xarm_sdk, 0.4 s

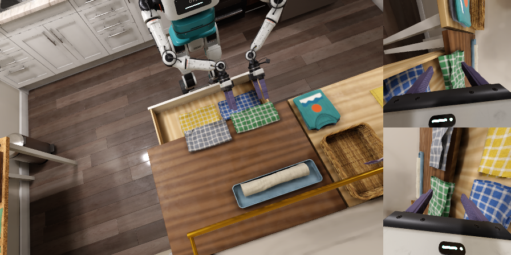R 664 39 813, 87 0 -50, -50 -1 -87, 92. L 663 234 814, 86 0 -50, 50 0 86, 92. Base. Camera 1152 -217 1976, -37 -2 -93, 30 94 -14
right.set_servo_cartesian([663.7, 38.6, 813.0, -120.1, -0.4, -90.0])
right.set_gripper_position(610)
left.set_servo_cartesian([662.9, 234.1, 813.9, 120.1, -0.2, 90.2])
left.set_gripper_position(609)
base.move(0.0, 0.0, 0.0)

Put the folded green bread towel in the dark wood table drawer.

right.set_servo_cartesian([700.8, 38.8, 795.2, -119.6, 0.0, -90.2])
left.set_servo_cartesian([699.5, 233.5, 796.2, 120.2, -0.1, 90.2])
